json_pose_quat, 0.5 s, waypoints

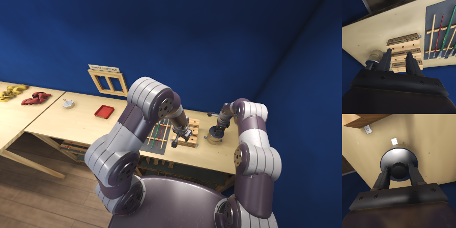R 558 -200 881, 0 1 -100, 99 -11 0, 50. L 404 23 978, 22 -11 -97, 43 90 0, 40. Base. Head 12 50. Camera 19 15 1642, 63 13 -77, 21 -98 0
{"right": {"position": [0.558, -0.200, 0.881], "rotation": [0.002, -0.746, -0.666, -0.002], "gripper": 0.050}, "left": {"position": [0.404, 0.023, 0.978], "rotation": [0.122, 0.219, 0.968, -0.029], "gripper": 0.040}, "base": [0.000, 0.000, 0.000], "head": [0.211, 0.872]}

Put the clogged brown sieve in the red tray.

{"right": {"position": [0.559, -0.200, 0.881], "rotation": [0.002, -0.700, -0.715, -0.002], "gripper": 0.000}}
